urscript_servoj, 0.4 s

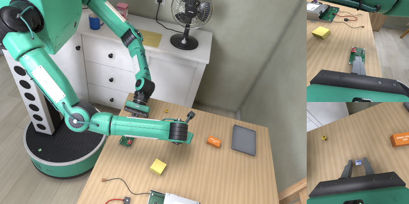R joints 48 21 -26 53 -114 82 -71, 764 -241 18, 14 56 -81, 97 -24 0, 34. L joints 54 -2 -78 69 86 -43 135, 537 -286 36, -8 -81 -59, -99 11 -1, 0. Torso joints 657. Base. Camera 675 -898 868, -6 70 -71, 97 20 11
servoj([0.8416, 0.3675, -0.4508, 0.9210, -1.9864, 1.4337, -1.2439]) # right
rq_move(177) # right
servoj([0.9391, -0.0312, -1.3551, 1.2068, 1.4999, -0.7495, 2.3598]) # left
rq_move(255) # left
set_torso([0.657])
set_base([0.000, 0.000, 0.0000])

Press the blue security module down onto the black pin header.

servoj([0.8438, 0.3679, -0.4504, 0.9177, -1.9848, 1.4353, -1.2450]) # right
rq_move(255) # right
servoj([0.9374, -0.0325, -1.3566, 1.2026, 1.4990, -0.7503, 2.3582]) # left
rq_move(254) # left
set_base([0.000, 0.000, -0.0003])
